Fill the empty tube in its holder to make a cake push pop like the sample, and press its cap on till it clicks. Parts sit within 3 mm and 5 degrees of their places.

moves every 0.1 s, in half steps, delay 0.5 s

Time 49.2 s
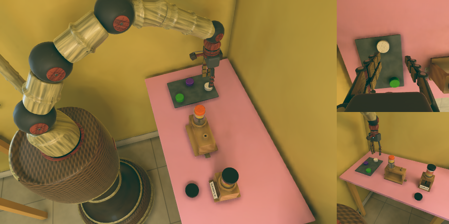C557 R530729442499600499518499402061e454604399

hold
hold
hold
R500496497
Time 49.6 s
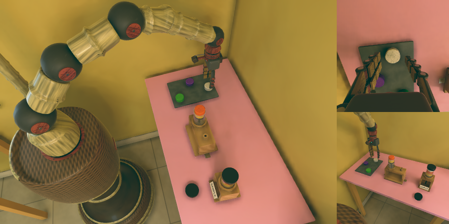C557 R531739447500600499518500402061e456610402

hold
R499496496
hold
hold
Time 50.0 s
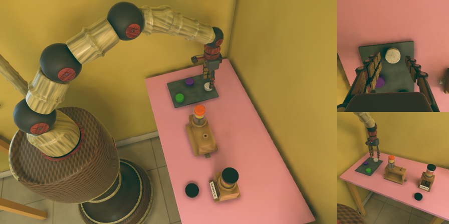C557 R531739447500600500518500402060e456610402

hold
R497516497
R494532497500500500480
R494540497
R500526500
R499512499
hold
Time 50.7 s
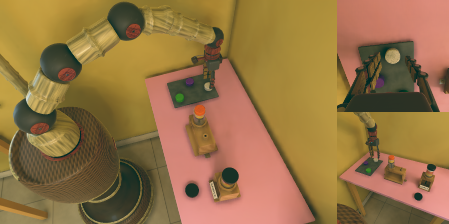C557 R532739447500600500518500402061e456610402

hold
hold
hold
hold
